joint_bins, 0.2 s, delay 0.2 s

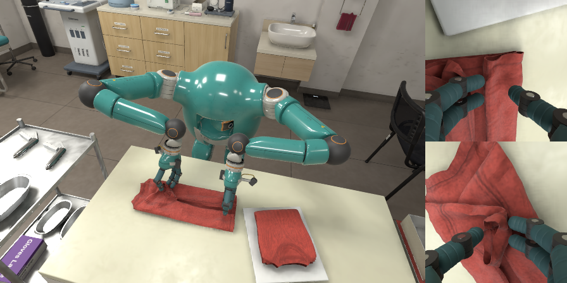R joints 129 61 -90 127 -97 83 122, 457 -113 806, 26 -10 -96, -85 44 -28, 27, tips 0 -23 145, 12 22 147, -12 21 147. L joints 111 66 -73 130 -113 86 90, 497 124 806, 42 -1 -91, 91 -1 42, 26, tips 0 22 146, 12 -21 147, -12 -21 147. Torso joints 319. Base. Camera 1024 155 1545, -75 -14 -64, -22 97 5

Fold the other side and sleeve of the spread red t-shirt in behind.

125 130 131 119 141 126 114 66 128 127 128 128 129 128 128 129 128 130 127 132 115 152 130 115 53 128 128 128 128 128 128 128 128 128 128 128 128 128
